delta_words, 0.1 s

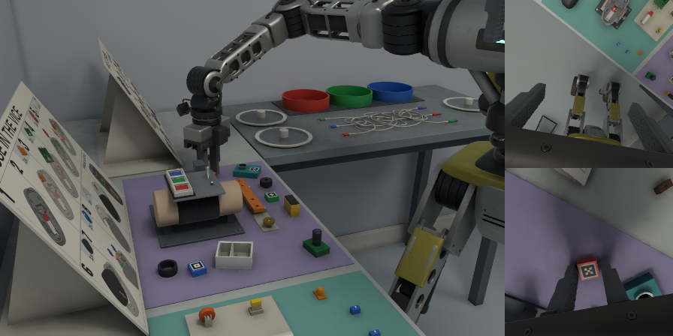R -102 437 965, 0 100 0, 53 0 85, 30. L 285 63 440, 0 100 0, -67 0 74, 110. Base. Camera 454, 0 41 91, 100 1 0

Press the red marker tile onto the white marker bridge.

R right 0 tipaway 0 close 30 B500500500
